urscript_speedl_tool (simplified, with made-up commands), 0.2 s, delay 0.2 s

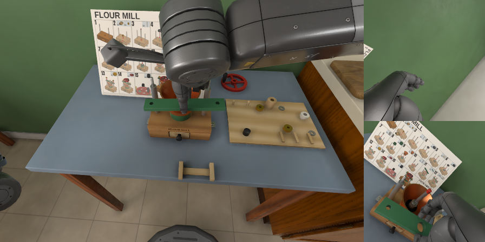R 4 287 284, 0 100 0, 7 0 100, 26, tips 15 24 124, 24 65 126, 7 66 125, -10 43 56, -22 42 51. L -423 170 203, 0 -100 0, 20 0 -98, 96, tips 15 11 123, 21 -104 125, 4 -105 125, -12 -105 122, -28 -103 103. Base. Head 4 45. Camera 1292, 0 79 62, 100 1 0

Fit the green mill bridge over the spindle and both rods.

right: speedl(in_tool([0.022, 0.151, -0.068, 0.00, 0.00, 0.00]), a=5)
right: rq_move(225)
right: set_thumb([0.000, 0.000, 0.000])
right: set_index([0.000, 0.000, 0.000])
right: set_middle([0.000, 0.000, 0.000])
right: set_ring([0.000, 0.000, 0.000])
right: set_little([0.000, 0.000, 0.000])
left: speedl(in_tool([0.000, 0.000, 0.000, 0.00, 0.00, 0.00]), a=5)
left: rq_move(0)
left: set_thumb([0.000, 0.000, 0.000])
left: set_index([0.000, 0.000, 0.000])
left: set_middle([0.000, 0.000, 0.000])
left: set_ring([0.000, 0.000, 0.000])
left: set_little([0.000, 0.000, 0.000])
set_base([0.000, 0.000, 0.00])
set_head([0.00, 0.00])
